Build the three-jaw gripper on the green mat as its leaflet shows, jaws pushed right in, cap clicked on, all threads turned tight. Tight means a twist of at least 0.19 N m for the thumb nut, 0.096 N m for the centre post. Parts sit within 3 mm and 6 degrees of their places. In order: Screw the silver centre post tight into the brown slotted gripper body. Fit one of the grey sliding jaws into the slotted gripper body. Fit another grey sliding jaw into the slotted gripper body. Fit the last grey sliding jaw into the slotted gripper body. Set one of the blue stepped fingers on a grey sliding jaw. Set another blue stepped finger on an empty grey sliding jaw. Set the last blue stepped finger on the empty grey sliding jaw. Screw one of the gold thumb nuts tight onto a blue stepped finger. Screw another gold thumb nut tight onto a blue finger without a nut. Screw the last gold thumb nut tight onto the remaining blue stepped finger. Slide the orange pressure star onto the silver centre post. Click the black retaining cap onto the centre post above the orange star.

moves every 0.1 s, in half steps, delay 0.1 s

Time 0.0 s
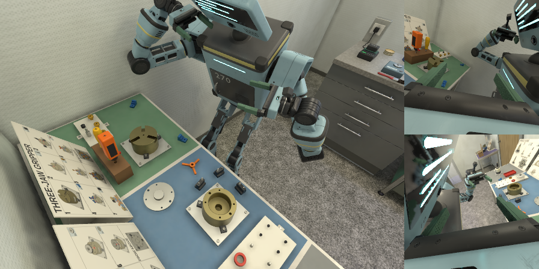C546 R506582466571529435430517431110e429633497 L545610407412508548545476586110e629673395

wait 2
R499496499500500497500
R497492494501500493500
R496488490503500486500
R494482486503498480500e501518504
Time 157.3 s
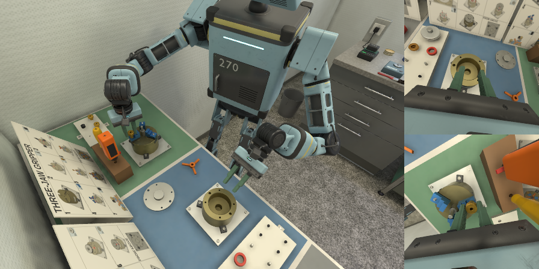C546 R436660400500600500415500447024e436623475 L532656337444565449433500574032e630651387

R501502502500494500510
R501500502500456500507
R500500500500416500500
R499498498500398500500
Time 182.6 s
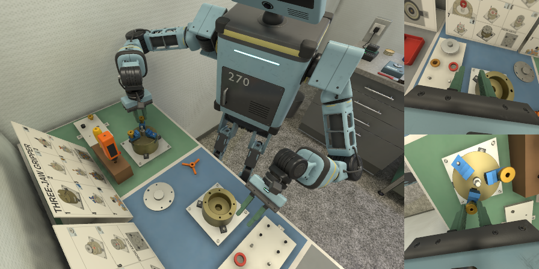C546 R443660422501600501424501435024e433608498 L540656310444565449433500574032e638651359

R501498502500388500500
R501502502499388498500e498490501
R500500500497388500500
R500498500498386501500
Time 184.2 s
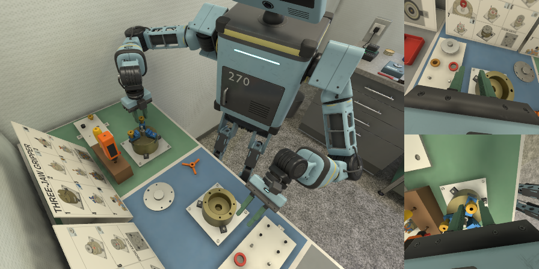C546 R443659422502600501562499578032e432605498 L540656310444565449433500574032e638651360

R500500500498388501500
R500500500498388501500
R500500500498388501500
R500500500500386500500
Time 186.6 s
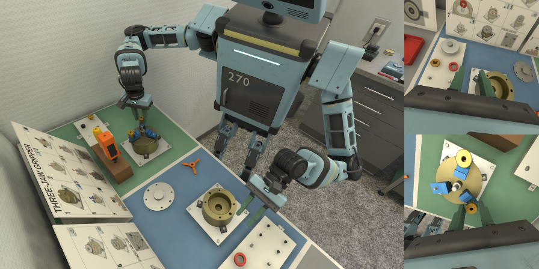C546 R443660422501600500404501529025e432604498 L540656310444565449433500574032e638651359

R500500500500614500500
R500500500500614500500e500496503
R500500500502612499500
R500500500502612499500
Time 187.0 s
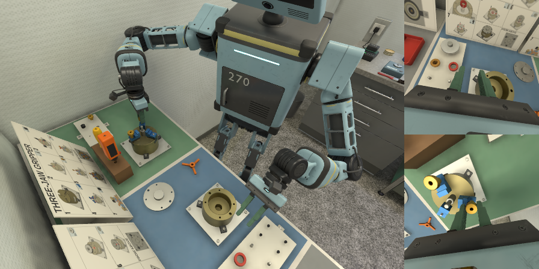C546 R443660422501600500457500590024e432605498 L540656310444565449433500574032e638651359

R500500500502612499500
R500500500502614499500
R500500500502612499500
R501500502502612499500
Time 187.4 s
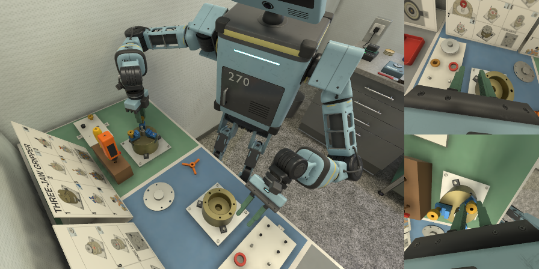C546 R443660422501600500539499592024e432605498 L540656310444565449433500574032e638651359

R501500502502614499500e500496500
R501500502502614499500
R501500502502612499500
R501500502502614499500
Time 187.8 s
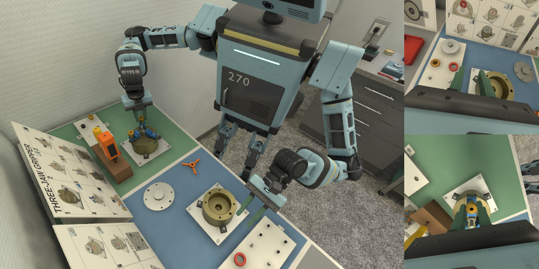C546 R443660422500600500594500534024e433605498 L540656310444565449433500574032e638651360

R501500502502614499500
R501500502500612497500
R502500499500612497500
R502500499502612499500e499498498
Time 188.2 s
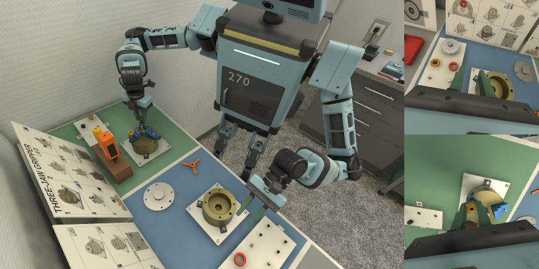C546 R443660422500600500588500452024e433606498 L540656310444565449433500574032e638651360

R502500499502612499500
R500500500500612497500
R501500502499614498500
R502500499500614500500
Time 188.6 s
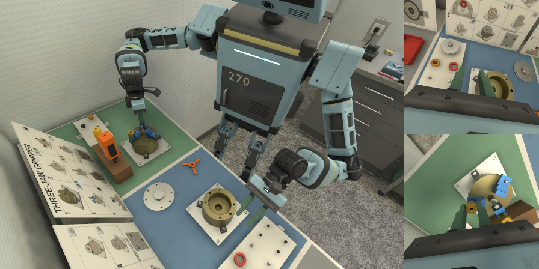C546 R443660422501600501524501403024e433607498 L540656310444565449433500574032e638651360

R502500499502614499500
R502500499502614499500
R500500500500606500500e500496503
R500500500500566500500
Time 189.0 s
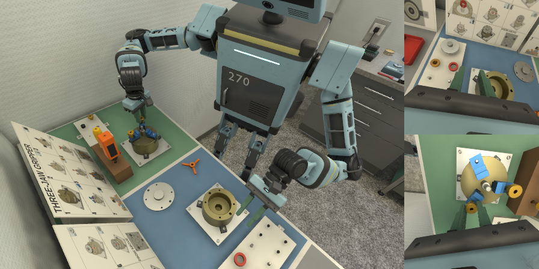C546 R443660422501600501443501418024e433608497 L540656310444565449433500574032e638651360

R500500500500526500500
hold
hold
R500498500499452498510
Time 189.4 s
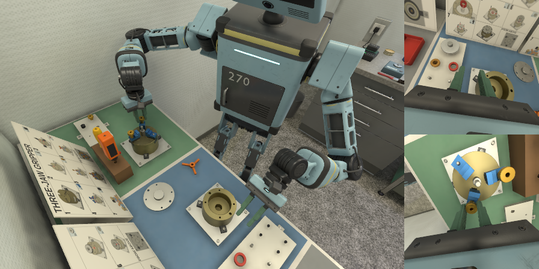C546 R443660422501600501422501438024e433607498 L540656310444565449433500574032e638651360

R500498500499406498508
R500500500498388501500
R500500500498388501500
R500500500500386500500
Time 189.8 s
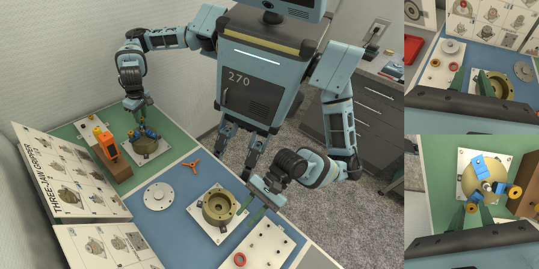C546 R443660422501600500475500403032e433607498 L540656310444565449433500574032e638651360

R500500500500386500500
R500500500500388500500
R500500500498388501500
R500500500498386501500e497492500
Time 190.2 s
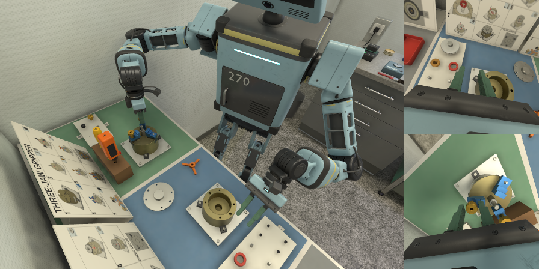C546 R443660422501600501555500417032e433607498 L540656310444565449433500574032e638651360

R500500500500388500500
R500500500500388500500
R500498500498388501500
R500500500498386501500
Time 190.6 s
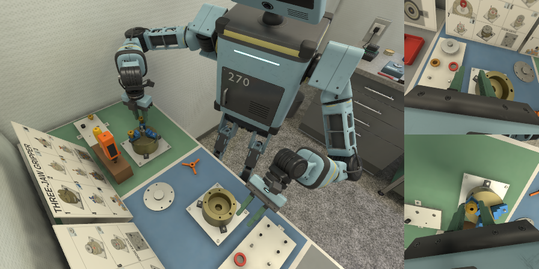C546 R443660422501600501597499474032e432606498 L540656310444565449433500574032e638652359

R500500500500386500500
R500500500500388500500
R500500500500388500500
R500500500500388500500e498490501
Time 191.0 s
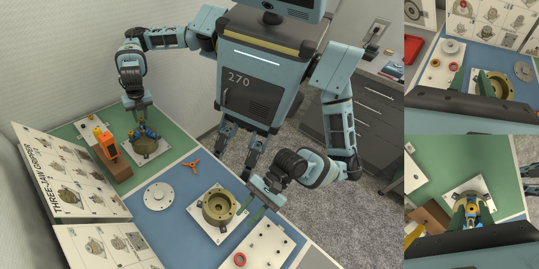C546 R443660422501600501583499555032e432606498 L540656310444565449433500574032e638652359

R500500500498388501500
R498500501497388500500
R500502500500386500500
R500500500498386501500
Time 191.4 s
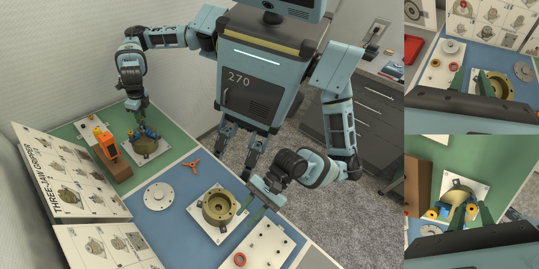C546 R443660422501600500515499599032e432605498 L540656310444565449433500574032e638651360

R500500500498388501500
R500500500500388500500
R500500500500388500500
R500500500499388498500
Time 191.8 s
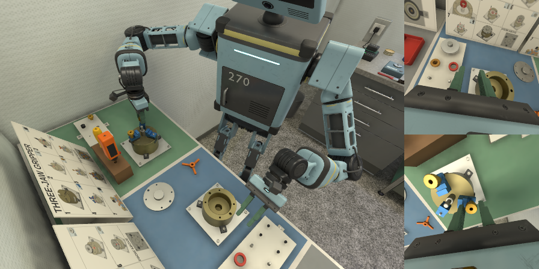C546 R443660422501600501436500577032e432605498 L540656310444565449433500574032e638651359

R500500500497396500500
R500500500498432501500
hold
R500500500500496500500
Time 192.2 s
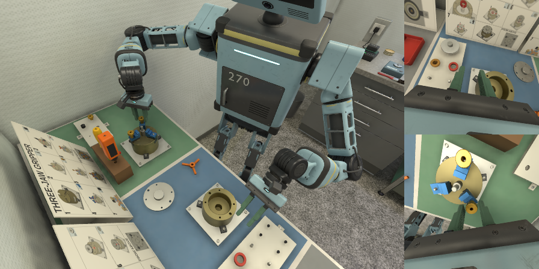C546 R443660422501600500402501518032e432605498 L540656310444565449433500574032e638651359

hold
hold
R500500500500548500481e499494498
R500500500502594499500
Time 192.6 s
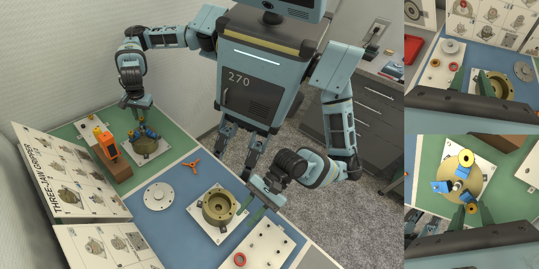C546 R443660422501600500402501520031e432605498 L540656310444565449433500574032e638651359

R500500500502612499500
R500500500502612499500
R500500500502612499500
R500500500502614499500
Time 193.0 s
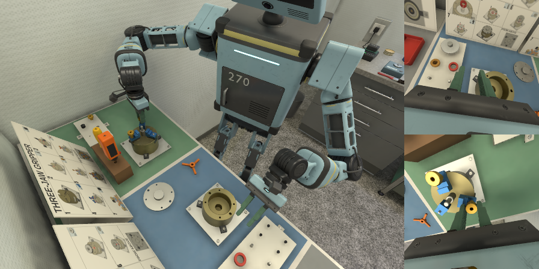C546 R443660422501600500457500590024e432605498 L540656310444565449433500574032e638651359

R500500500503612500500
R500500500503612500500e499496498
R500500500500614500500
R501500502500614500500
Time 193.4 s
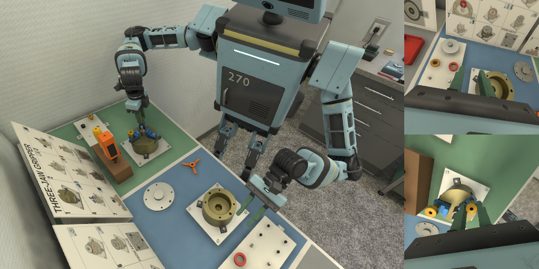C546 R443660422501600501528499596024e432605497 L540656310444565449433500574032e638651359

R500498500502614499500
R500498500502612499500
R500498500502612499500
R501498502500614500500
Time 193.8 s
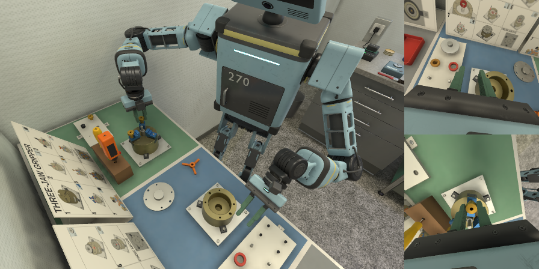C546 R443660422501600501594499533024e432606498 L540656310444565449433500574032e638651359

R501498502500612500500
R500498500502612499500e500498500
R502498499500612497500
R502498499502612499500
